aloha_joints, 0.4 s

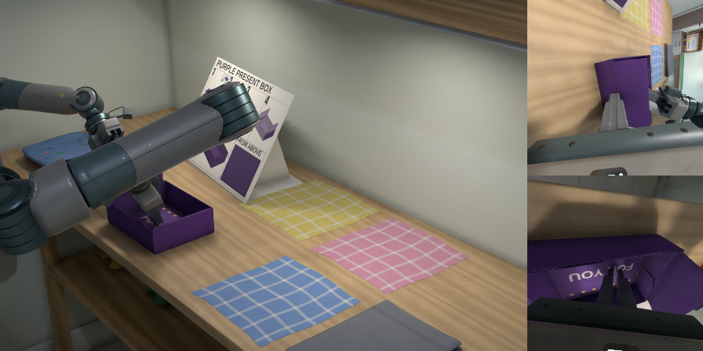R joints 110 23 -122 132 -132 55 -39, 542 -8 821, 47 31 -82, 13 90 42, 9. L joints 88 51 -93 107 -53 52 33, 554 99 869, -10 -76 -65, -8 -64 76, 0. Torso joints 564. Base. Camera -564 -1524 1754, 64 65 -41, 71 -71 -3
[1.528, 0.896, -1.626, 1.871, -0.924, 0.902, 0.570, 0.00, 1.921, 0.397, -2.127, 2.303, -2.310, 0.965, -0.688, 0.07, 0.564, 0.000, 0.000, 0.000]

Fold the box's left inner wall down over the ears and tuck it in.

[1.592, 0.896, -1.612, 1.877, -0.889, 0.938, 0.610, 0.02, 1.901, 0.393, -2.131, 2.292, -2.328, 0.961, -0.684, 0.07, 0.566, 0.000, 0.000, -0.001]
